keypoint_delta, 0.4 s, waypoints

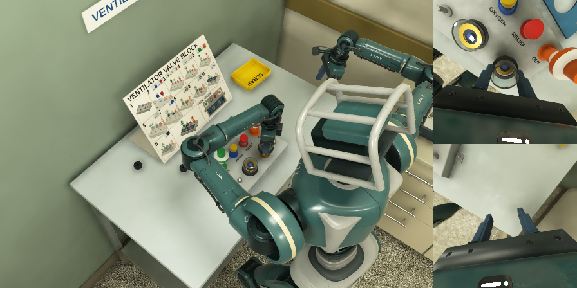R 396 1147 1093, -25 97 -2, -10 0 99, 53. L 173 1205 847, 1 100 0, 15 0 99, 49. Base. Camera 1299, 0 82 58, 100 1 0

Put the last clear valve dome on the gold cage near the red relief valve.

R500500500501500500500500500 L500510499499500498501500506 B500500500
